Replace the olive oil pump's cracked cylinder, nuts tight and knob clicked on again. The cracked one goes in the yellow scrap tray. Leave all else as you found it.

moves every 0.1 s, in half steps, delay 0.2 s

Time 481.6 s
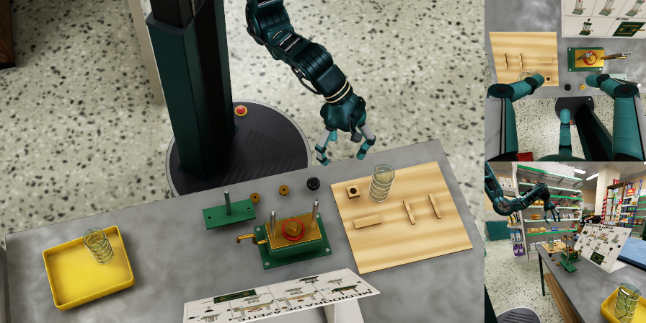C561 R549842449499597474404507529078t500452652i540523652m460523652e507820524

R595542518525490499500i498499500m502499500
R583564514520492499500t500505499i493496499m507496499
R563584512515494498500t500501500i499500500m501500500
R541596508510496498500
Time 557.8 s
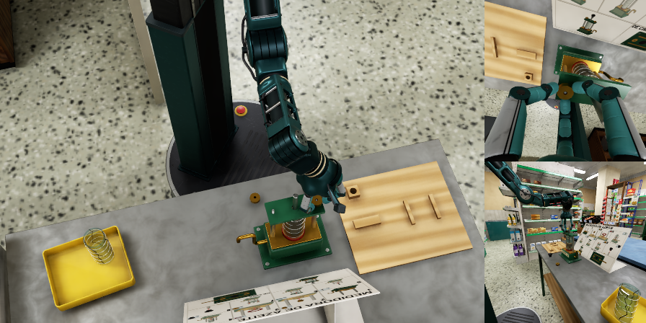C561 R533860427500600499401499488025t500479652i520511652m483510651e505802490

R500500500501398501500t500498501i501501501m498501502
R501498501503428500500t500500501i499500500m499500501
Rt500506498i492495497m507496497
R499498501500494500500t500513495i484491492m516491492
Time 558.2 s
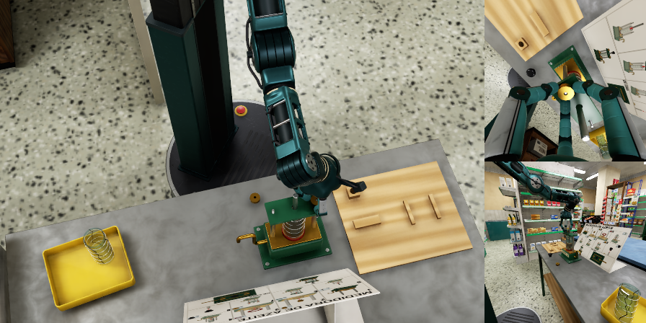C561 R533860427500600500431500427028t500478652i520512652m482510652e509786477

R499500501t500514493i481489490m518489489
R500500500500528500500t500509496i485492493m513492493
R500498500500568500500t500507497i487493494m510494495
R500498500500596500500
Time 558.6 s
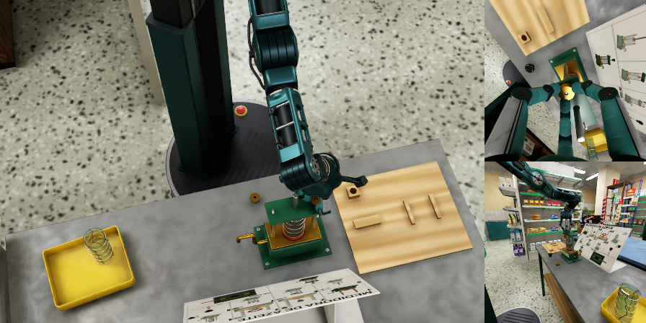C561 R533861427500600500429500430021t500482651i518510652m485509651e509787478

R499500501500608500500t500509496i486492493m513493493
R499500501500614500500t500510495i484491491m515492492
R497500500497616500500t500512494i482490490m516491490
R497498500497594500500t500507497i490494495m509495495
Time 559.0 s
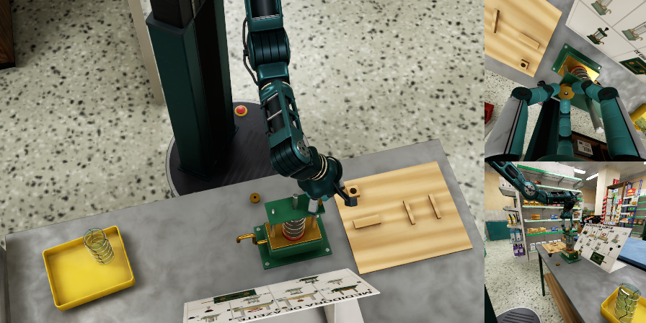C561 R533860427500600501400500497021t500482651i518510652m485509651e505803491

R497498500499548499500t500501500i499500500m501500500
R496500502500494500500t500499500i501500500m499501500
R496500502499438501500t500498500i501501500m498501500
R497500500499402501500
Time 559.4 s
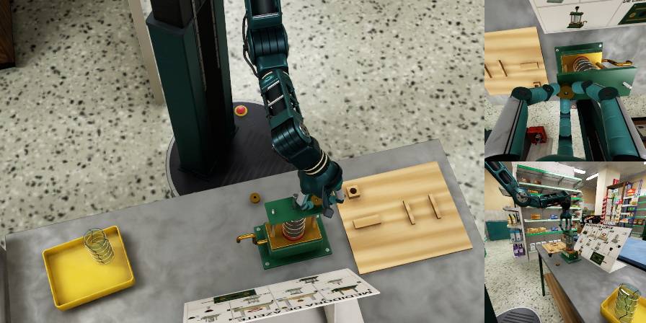C561 R533860427500600500406500534024t500480652i519511652m484509652e505808498

R499500499500388500500
R500500500501388501500
R500500500503392500500t500502499
R503498500501406499500t500499500i498499500m501499501
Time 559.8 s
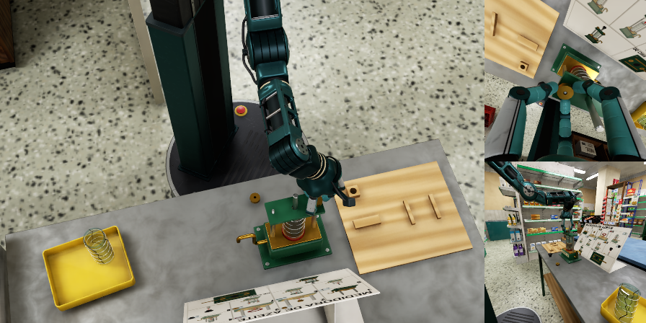C561 R533861427500600499405499470027t500478652i520511652m483510651e506800489

R501496501501446499500t500498501i497498501
R500498503500482500500t500502500i496498499m503498499
Rt500509497i489494494m510494494
R500500503500508500500t500514494i482490490m516491490
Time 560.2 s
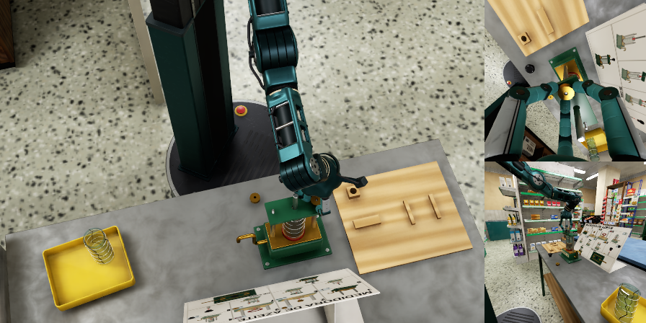C561 R533860427500600500433500425026t500478652i519511653m483510652e509786477

R500500500500542500500i482489489m516491490
R500498500500580500500i482490490
R499498501500604500500
R499498501500612500500
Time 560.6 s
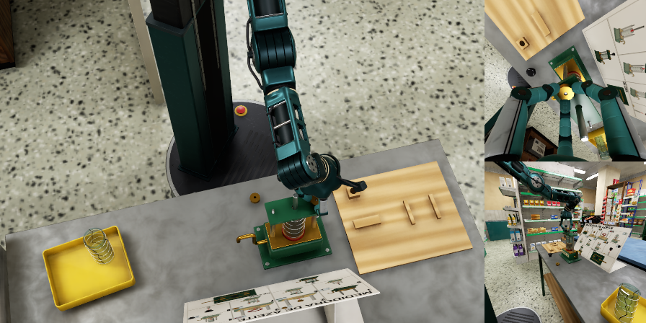C561 R533861427500600500415500447022t500481651i518510651m485509651e507793482

R499498501500614500500
R499498501499612499500t500510495i486492492m513493493
R499498501497578500500t500504498i494497497m505497497
R499498501497530500500t500499500i501500500m499500500
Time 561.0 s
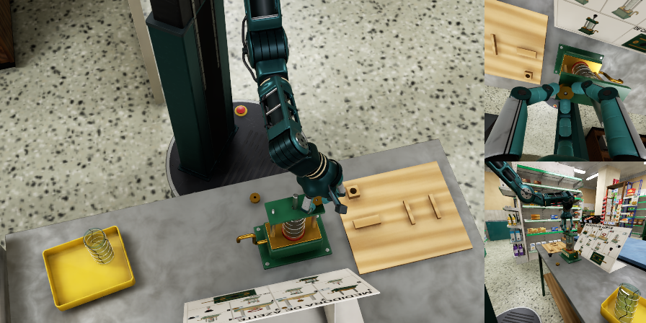C561 R533861427500600501403500525022t500481651i518510651m485509651e505806496

R499498501499470501500
R497500500500420500500
R499500499500392500500
R500500497500386500500
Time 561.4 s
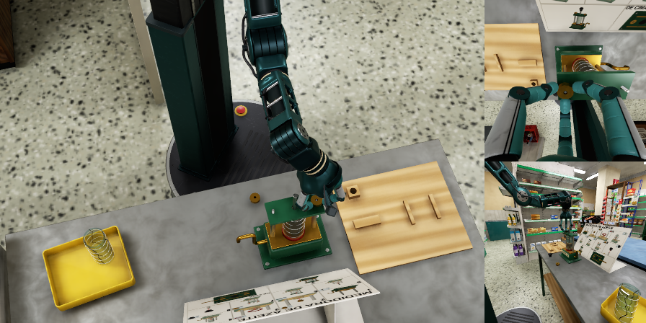C561 R533860427499600500402499522025t500478652i520511652m485509651e505807497

R501498499500390500500
R501498499500396500500
R501498501501420499500
R501496501501460499500
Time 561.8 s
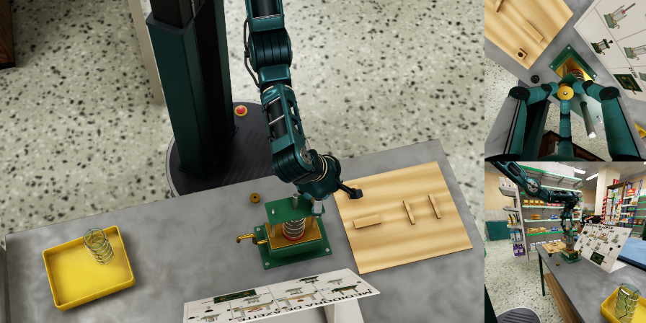C561 R533861427500600499422499438025t500478652i520511652m484509651e508791480

hold
hold
hold
hold
hold
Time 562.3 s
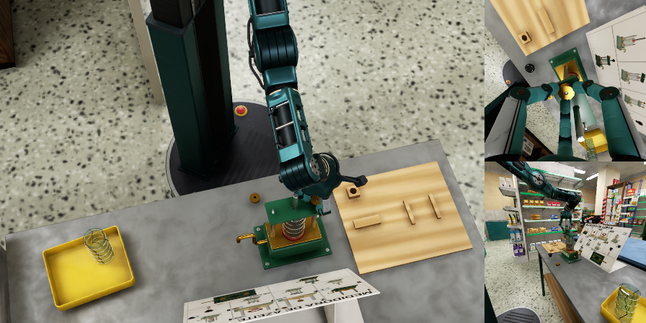C561 R533860427500600500434500425025t500479651i520511652m483510651e509785476

R501502499
Rm501499499
hold
Rm502499499
R503500500
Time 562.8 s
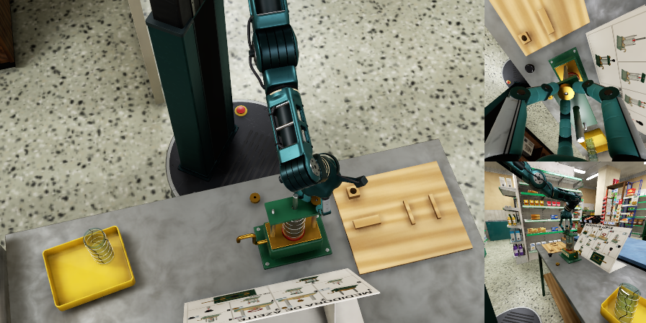C561 R533861427500600500434500425025t500479651i519511652m483510651e510784476

Rt500502501i497498500m497502501
Ri497498501
R500500500500512500500t500503501i501501501
R500500500501534501500t500504499i495497498m504497499
R499500501501552501500t500513493i484491490m516491492
R500500500500558500500t500520489i474485484m525486485
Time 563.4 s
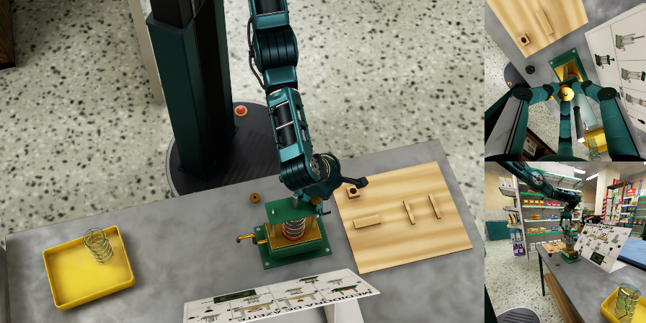C561 R533860427500600500429500429026t500481653i519511653m481511652e510786477

R499500499499558499500t500525485i469482477m529483479
R497498500499556499500t500526483i466480473m531482476
R497498500499556501500t500527483m531482476
R499498499499558501500t500529480i462478468m534481472
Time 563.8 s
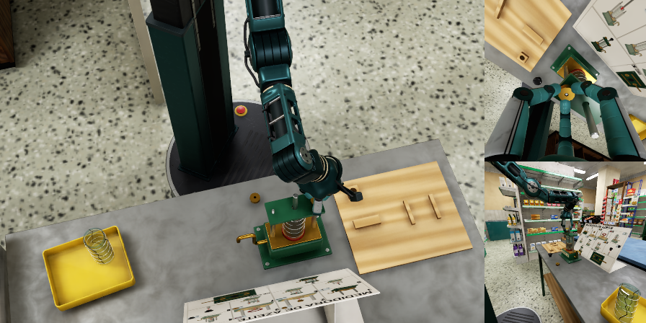C561 R533861427500600500405500468020t500483651i517510651m485509650e506798486

R497498500500558500500t500529480i462478467m535480471
R497498500499558499500
R497498500500558500500i462477467
R497498500500558500500
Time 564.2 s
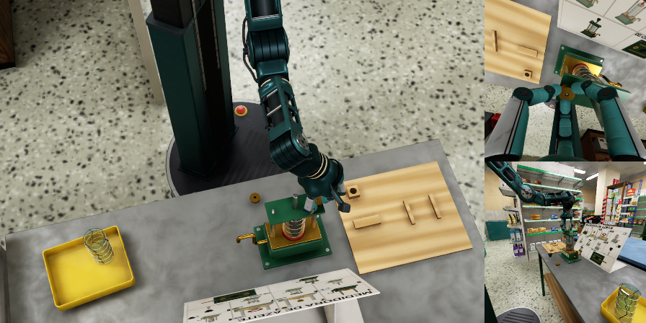C561 R534861427500600500400500509019t500484650i517510651m485509650e505804493

R496498502500544500500
R496496502499522501500
hold
hold
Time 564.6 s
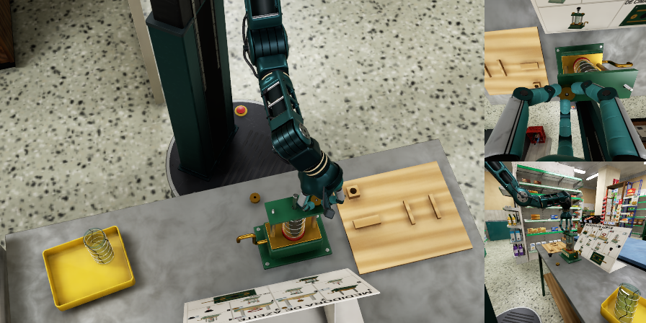C561 R534861426500600500408500538019t500484651i517510651m485509650e505808498

Rt500522487i469481477m528485480
Rt500508496i488493494m510494495
Rt500499500i500500501m500500501
R496498502t500499500i501500500m499500500
Rt500499499i501501499m499501499
Rt500499499i501501499m499501499
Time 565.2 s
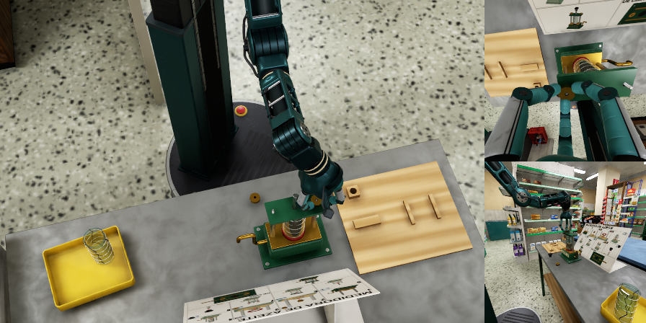C561 R534861426500600500408500539022t500482651i518511652m484509651e505808498

Rt500495500i505503500m495503500
Rt500492500i506503500m493504501
Rt500492501i504502501
Rt500496501m496502501
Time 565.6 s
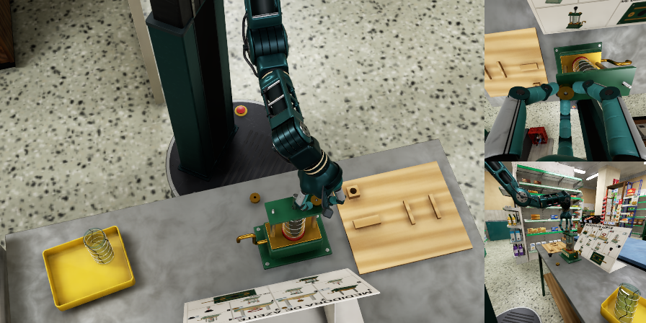C561 R533861427500600500408500539030t500477651i522513652m481511651e505808498

R500500500500498500500m498501501
R500500500500486500500
R500500500500470500500
R500500500500462500500
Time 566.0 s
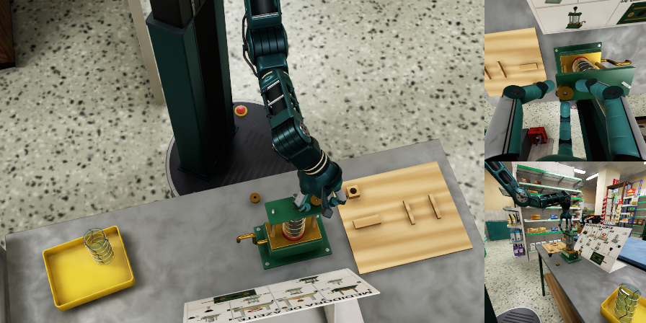C561 R533861427500600500408500539040t500471652i525514653m476514652e505808498

R499498499500462500500
R500498500501462499500
R500498500501462499500
R499500501500462500500
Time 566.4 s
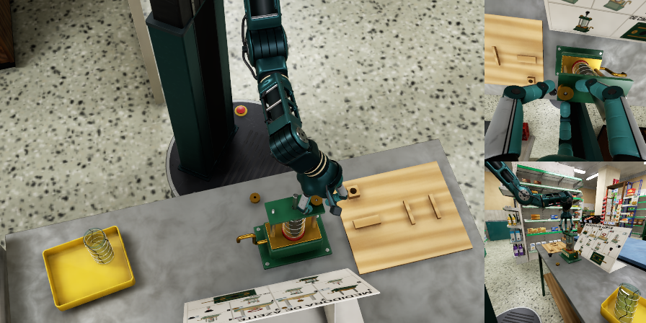C561 R533861427500600500401500516040t500472652i525514653m475514652e505805495

R499500501500462500500
R500500500500462500500
R500498500500462500500
R500498500500462500500
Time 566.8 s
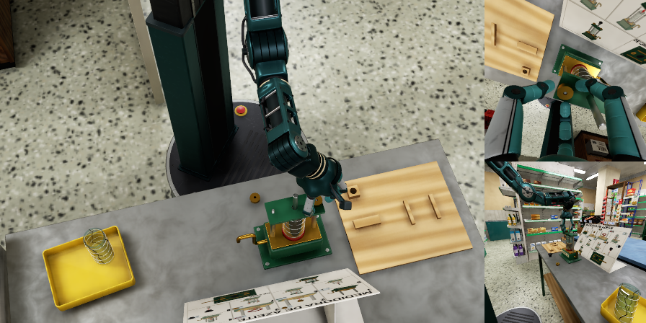C561 R533860427500600500401500484040t500472652i525514653m475514652e506800489

R500500500501462501500
R499500499501464501500
R500500500500464500500
R499500501500462500500
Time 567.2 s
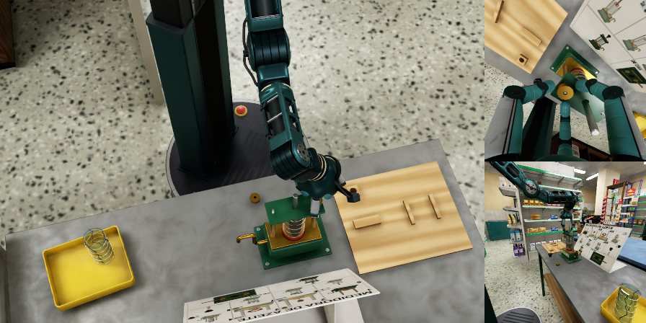C561 R533860427500600500409500458040t500472652i525514653m475514652e507795483

R499498501500462500500
R499498499500462500500
R500500500500464500500
R500500500501478501500
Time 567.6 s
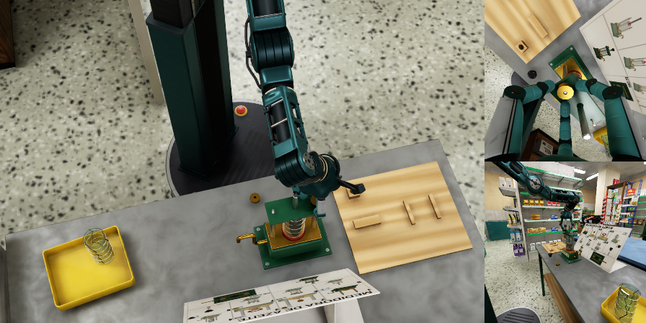C561 R532860427500600499424500435040t500472652i525514653m475514652e508788478

hold
hold
R499498501500500500500
hold
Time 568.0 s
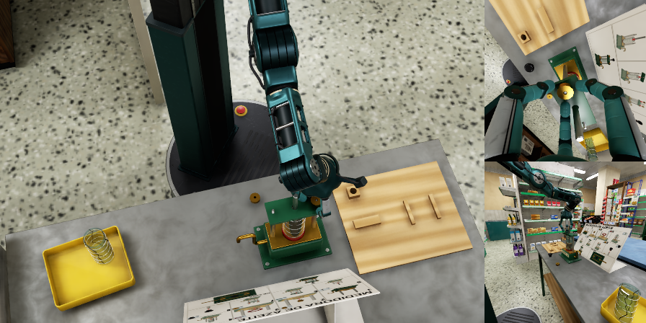C561 R533861426500600500434500425040t500472652i525514653m475514652e510784476

R500500500
hold
hold
Rt500502500i497498500m502499500
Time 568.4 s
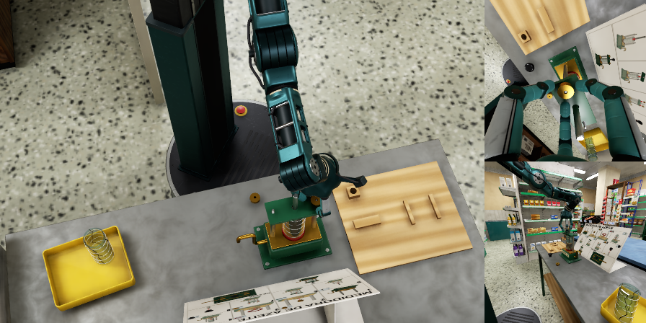C561 R532860427500600500434500425040t500472652i525514653m475514652e510784476

Rt500505500i495497500m504498500
hold
Rt500505500i495497500m504498500
Rt500505500i495497500m504498500
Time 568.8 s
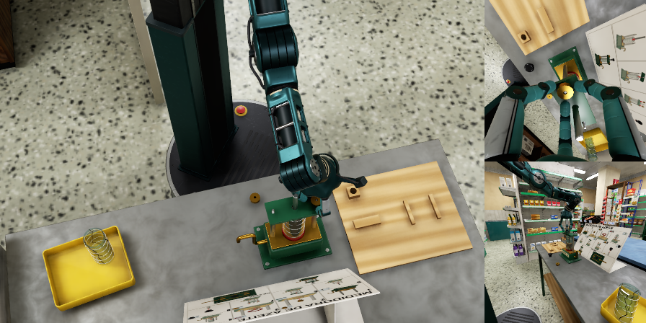C561 R532860426500600500434500425033t500476652i521512653m478513652e510784476

Ri495497500m504498500
Rt500499500i500500499m504498500
Rt500499500i500500499m504498500
R499500501500504500500m504498500
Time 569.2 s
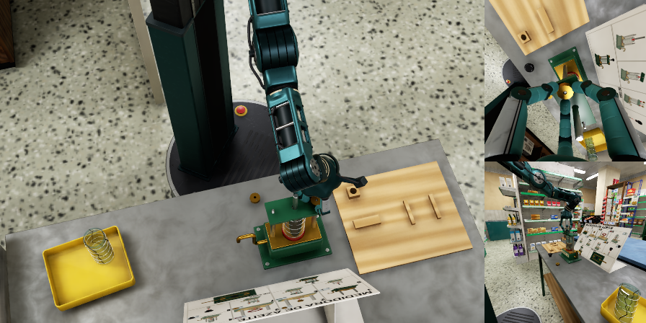C561 R533860426500600500434500425026t500479653i518511654m482511652e510784476

R500500500500524500500m504498500
R500500500500544500500m504498500
R500500503500554500500t500507497i492495496m508496496
R501500501499556499500t500520490i477487486m522487485
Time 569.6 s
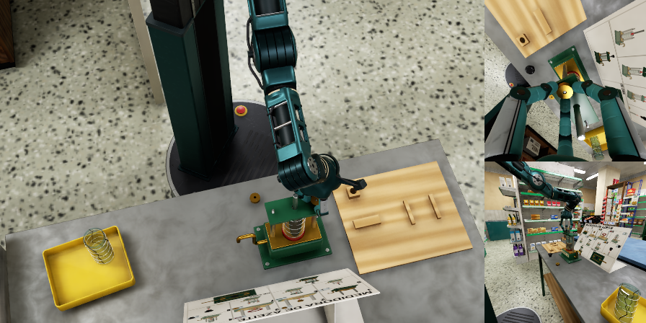C561 R532860426500600500426500433025t500477653i519511653m485509653e509786477

R503500500499558499500t500530483i466480474m533481472
R501500499500558500500t500526486i469482478m530483476
R501498499500558500500t500528483i465480473m532481472
R500498497499556499500t500530481i462478469m535480469
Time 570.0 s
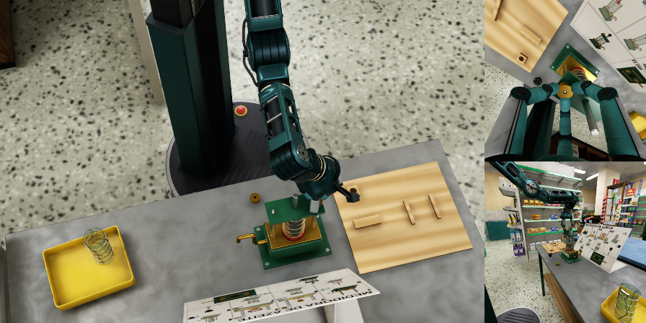C561 R532861427500600501404500473020t500480651i517510651m487507651e506799487

R498498496499544499500t500532480i460477466m536479467
R498498496499530501500t500531480
R498498496499522501500
R498498496500520500500i461477467
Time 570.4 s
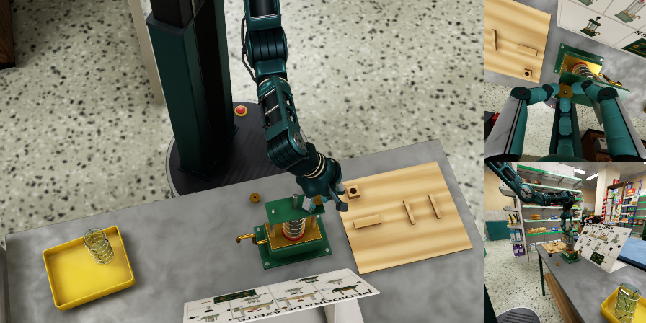C561 R533861427500600500400500503019t500481651i518510651m488507651e505804493

R497498494500520500500
R497498494499522501500
R499500499500494500500
hold
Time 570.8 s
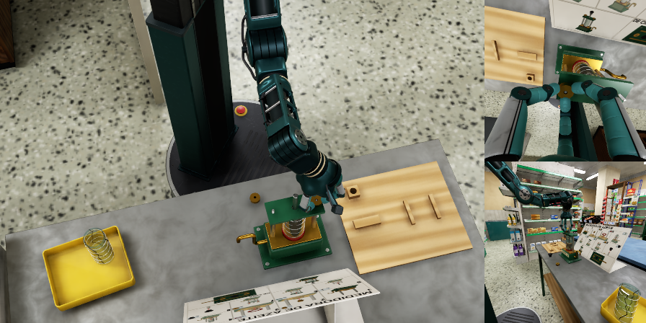C561 R533861427500600501401500515019t500481651i518510651m488507651e505805494

R499500499
hold
hold
Rt500516492i477487487m521489487
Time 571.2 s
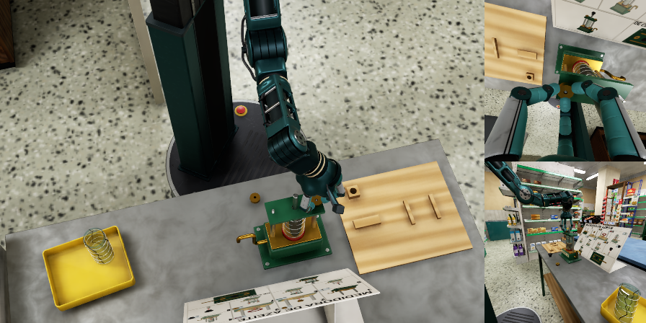C561 R533861427500600501401500510019t500481651i518510651m488507651e505805494

Rt500499500i499500500m501500500
Ri501500500m499500500
Rt500499500m499501500
Rt500499499i501501499m499501499
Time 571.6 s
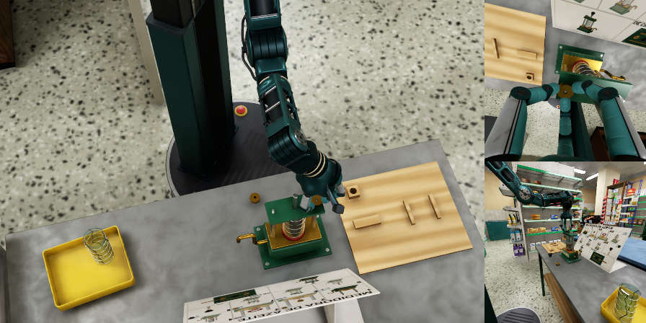C561 R533860427500600501401500510024t500479652i519511652m486508652e505805494

Rt500498499i502501499m499501499
Rt500493500i506503500m490506500
Rt500491501m488507501
Rt500494501i503502501m491505501
Rt500499501
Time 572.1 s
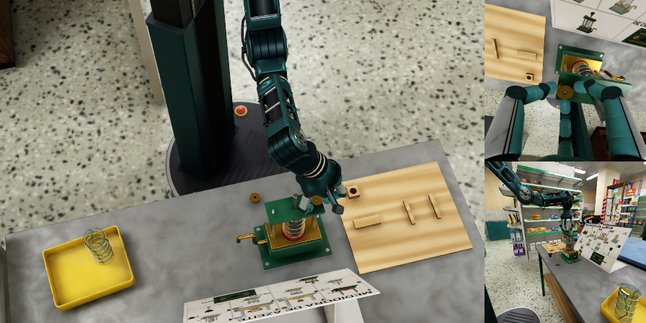C561 R533861427500600501401500511037t500472651i524514652m478512652e505805494

hold
hold
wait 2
R500474500500504500500
R499444501500512500500
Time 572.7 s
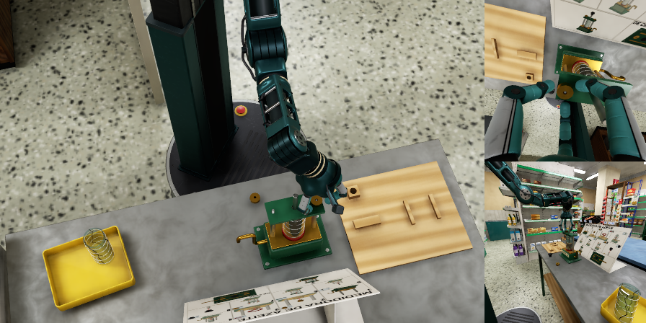C561 R533861427500600501401500511041t500471652i525514652m475515652e505805494

R493418505499520501500
R484412515499524501500
R456440533500528500500
R427480552500528500500
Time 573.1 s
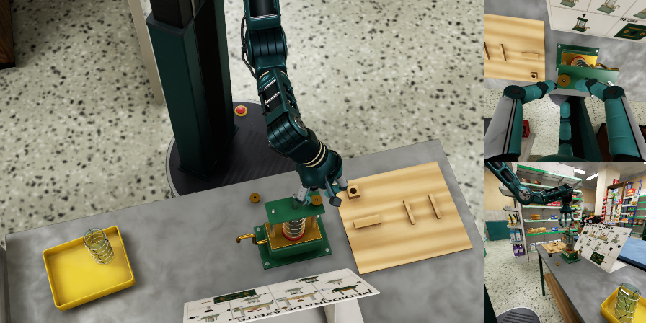C561 R532848428500600500402500521041t500471652i525514652m475515652e505805495

R412508563501526501500
R410520564501526501500
R415532563501524501500
R420544560501522501500
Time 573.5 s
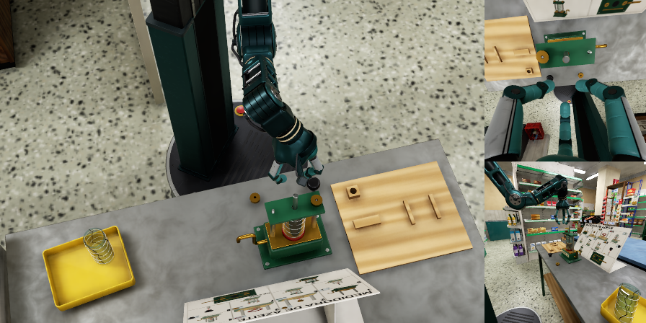C561 R514845440500600500409500542041t500471652i525514652m475515652e497814508

R431562551500520500500
R442580542500518500500
R460594528501514501500
R475604518501508501500
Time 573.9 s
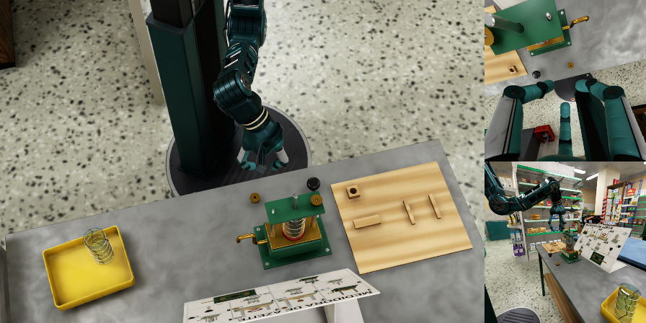C561 R499857451500600500416501555041t500471652i525514652m475515652e493820523

R490608507500504500500
R497608503499504501500
R500606500
R500602500
